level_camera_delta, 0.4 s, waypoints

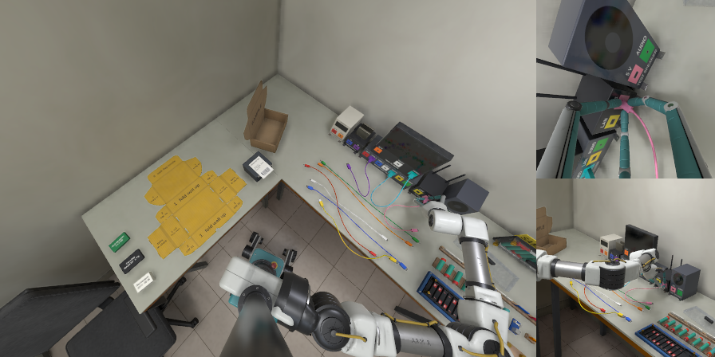R 795 883 236, 52 71 48, -55 70 -45, 15, tips 0 -15 198, 12 4 198, -12 5 198. Base. Camera 930, -1 93 38, 100 1 0

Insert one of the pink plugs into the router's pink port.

R485483484500504501508t500481504i495504499m505500498 B500500500
